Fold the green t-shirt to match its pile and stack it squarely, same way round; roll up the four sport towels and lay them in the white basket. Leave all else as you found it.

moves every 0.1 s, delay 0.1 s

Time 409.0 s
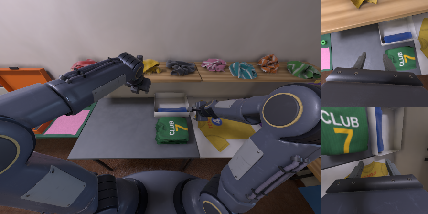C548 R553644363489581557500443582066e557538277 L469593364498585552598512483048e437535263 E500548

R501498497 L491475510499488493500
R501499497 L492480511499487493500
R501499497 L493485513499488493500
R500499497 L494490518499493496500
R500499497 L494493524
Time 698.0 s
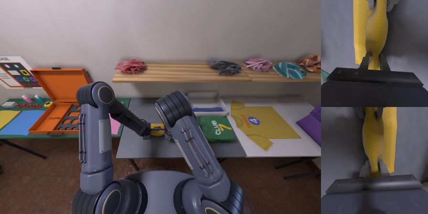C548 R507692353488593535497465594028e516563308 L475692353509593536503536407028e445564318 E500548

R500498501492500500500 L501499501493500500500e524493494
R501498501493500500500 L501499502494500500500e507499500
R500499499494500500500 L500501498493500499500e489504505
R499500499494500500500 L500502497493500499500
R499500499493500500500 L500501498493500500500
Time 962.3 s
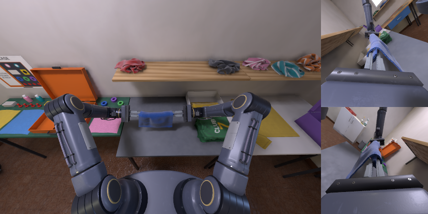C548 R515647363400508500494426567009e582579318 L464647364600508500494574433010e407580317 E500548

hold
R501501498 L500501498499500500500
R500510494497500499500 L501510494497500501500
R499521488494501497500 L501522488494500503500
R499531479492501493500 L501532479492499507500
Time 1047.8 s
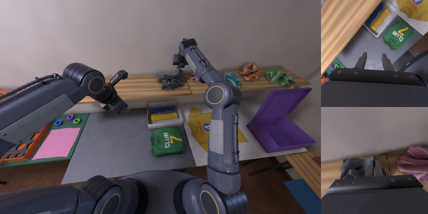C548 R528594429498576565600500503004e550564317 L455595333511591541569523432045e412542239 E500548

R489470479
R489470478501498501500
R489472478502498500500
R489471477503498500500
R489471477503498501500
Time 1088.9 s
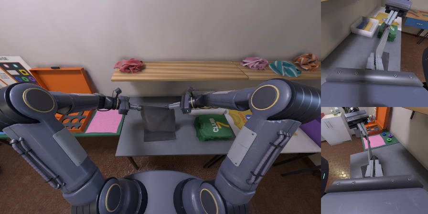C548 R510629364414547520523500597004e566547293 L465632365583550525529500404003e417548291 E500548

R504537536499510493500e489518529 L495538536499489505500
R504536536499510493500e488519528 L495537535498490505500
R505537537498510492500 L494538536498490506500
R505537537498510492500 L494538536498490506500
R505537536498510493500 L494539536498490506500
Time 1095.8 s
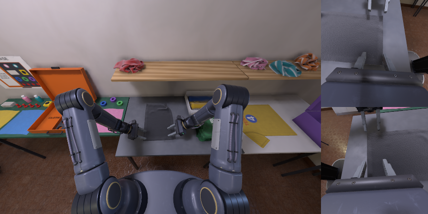C548 R511682348426567497496500600049e559570320 L469688345574567504505500400050e418574319 E500548

L500503499
L500507499500501500500
L499508499
L499508499
L499508499
L499507498500500499500
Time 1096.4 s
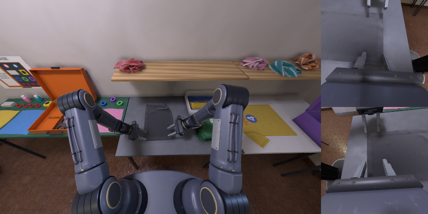C548 R511682348426567497496500600049e559570320 L468692345574567503504500400050e417578321 E500548

L499504498
L500501499
hold
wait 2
L500500499
L500501499
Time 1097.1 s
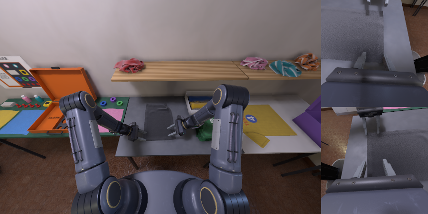C548 R511682348426567497496500600049e559570320 L468694345575567503504500400050e416580322 E500548

L500502499
L500502499
L500502499
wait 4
L500502499500500501496
hold
hold
hold
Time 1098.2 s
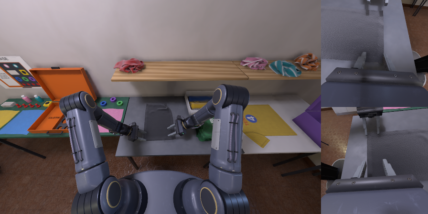C548 R511682348426567497496500600049e559570320 L468694345575566503504500400050e416580322 E500548

hold
L500501499500500501497
L500502499
hold
L500501499500500500497
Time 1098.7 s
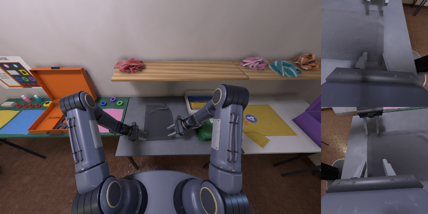C548 R511682348426567497496500600049e559570320 L468694345575567503504500400043e416580322 E500548

hold
L500502499499500501497
hold
L500502499500500501497
hold
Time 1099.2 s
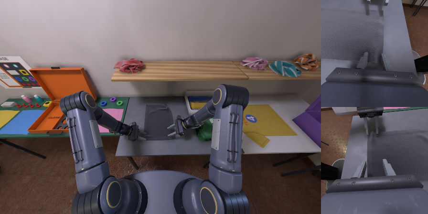C548 R511682348426567497496500600049e559570320 L468694345575567503504500400038e416580322 E500548

hold
hold
L500502498500500500495
hold
L500502498500500501497
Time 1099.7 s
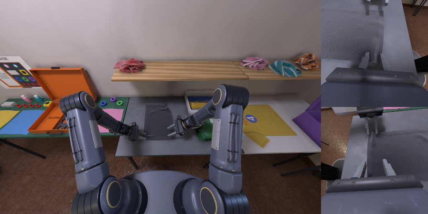C548 R511682348426567497496500600049e559570320 L468694345575566503504500400031e416580322 E500548

hold
L500502499499500501497
hold
L500502499500500500497
hold
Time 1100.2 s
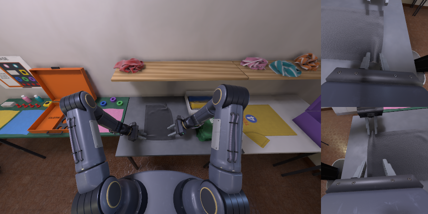C548 R511682348426567497496500600049e559570320 L468694345575567503504500400023e416580322 E500548

L500501499500500501497
L500502499
hold
hold
L500502498500500500495
hold
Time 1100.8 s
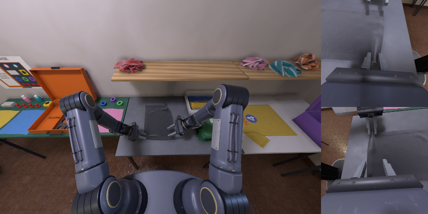C548 R511682348426567497496500600049e559570320 L468694345575567503504500400021e416580322 E500548

L500502498500500501497
hold
L500502499499500501496
hold
hold
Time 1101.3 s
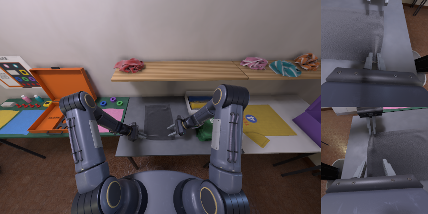C548 R511682348426567497496500600049e559570320 L468694345575567503504500400011e416580322 E500548

hold
L500501499500500500496
hold
L500502498
hold
hold
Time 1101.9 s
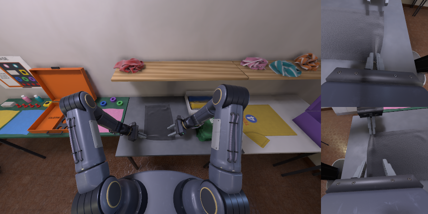C548 R511682348426567497496500600049e559570320 L468694345575566503504500400007e416580322 E500548

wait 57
L500499499500500500500
hold
hold
hold
L500500499500500500497
hold
hold
L500500499500500500507
hold
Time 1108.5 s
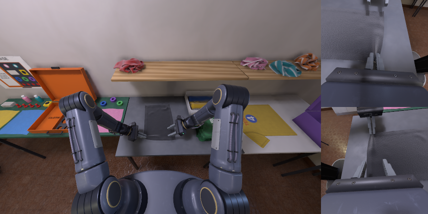C548 R511682348426567497496500600049e559570320 L468694345575566503504500400004e416580322 E500548

hold
L501500499500500501490
hold
hold
hold
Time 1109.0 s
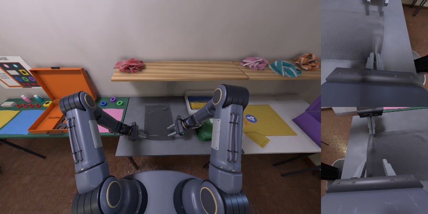C548 R511682348426567497496500600049e559570320 L468694345575566503504500400005e416580322 E500548

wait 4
L500499499
L499498499
L496498500
L491499502
L487499504
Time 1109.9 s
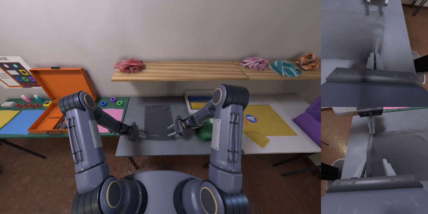C548 R511682348426567497496500600049e559570320 L467693345575566503504500400004e416580322 E500548

L485499504
L486499503
L487499503
L490500503
L493500502
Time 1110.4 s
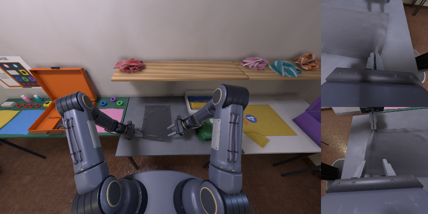C548 R511682348426567497496500600049e559570320 L460693347575566503504500400004e414580321 E500548

hold
L499499499500500501500
L500499499
hold
hold
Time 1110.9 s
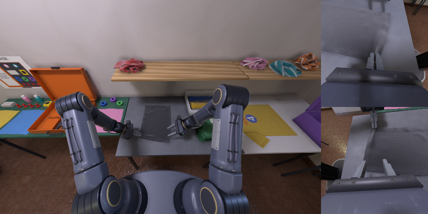C548 R511682348426567497496500600049e559570320 L458693348574567502504500400004e413580321 E500548

R500501496500501500500
R501504492500503500500
R501508489501505500500
R501510488501507500500
R501512490500507499500
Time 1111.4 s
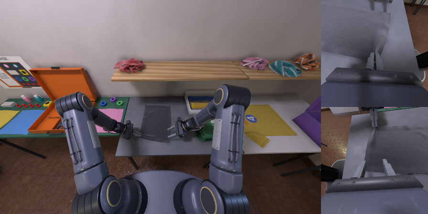C548 R511684344426567502502500600049e562571320 L458693348574567502504500400004e413580321 E500548

R500513494500507500500
R500514497
R500514498500502500500
R500512499
R500509499
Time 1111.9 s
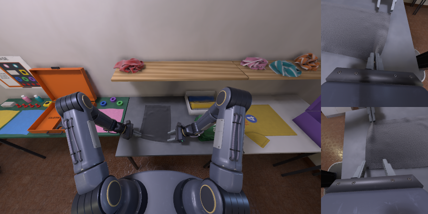C548 R511692342426567508511500599049e565577323 L458693348574567502504500400004e413580321 E500548

hold
hold
hold
R500500499
R500501499
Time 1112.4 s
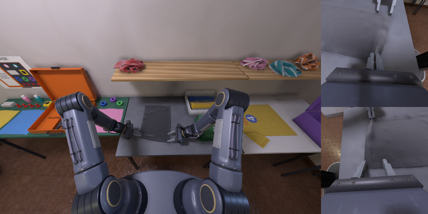C548 R511693342426567508510500599049e566578323 L458693348574567502504500400004e413580321 E500548

R500502500
R501502500
R501502499
hold
R500502499
